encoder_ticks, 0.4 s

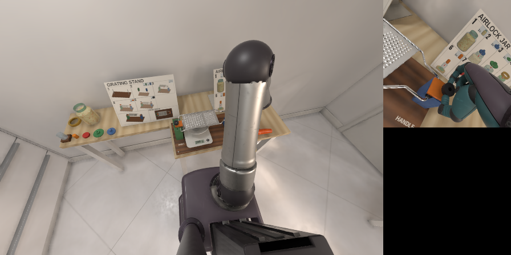R joints 0 34 -39 113 86 44 -111, 493 -167 148, 0 0 -100, 98 21 0, 12, tips 18 28 106, 17 66 108, 7 45 63, -10 42 56, -22 42 51. Torso joints 696. Base. Camera 11 146 777, 53 -5 -84, -10 -99 0
2052,2438,1601,3335,3026,2548,782,12,18,28,106,17,66,108,7,45,63,-10,42,56,-22,42,51,696,0,0,2048

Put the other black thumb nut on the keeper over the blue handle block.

2053,2439,1602,3336,3029,2547,779,16,18,25,106,18,69,108,7,45,63,-10,41,56,-21,42,51,696,0,0,2048
